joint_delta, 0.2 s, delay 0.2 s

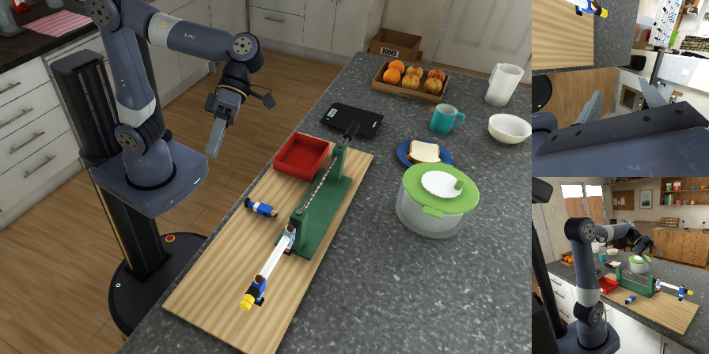R joints -13 9 86 -50 89 -17, 438 -86 380, 14 -76 -64, 48 -51 71, 69. Torso joints 580. Base. Camera 894 -537 899, -42 60 -69, 82 58 1

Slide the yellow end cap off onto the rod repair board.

R611555455624388810486 B500500500
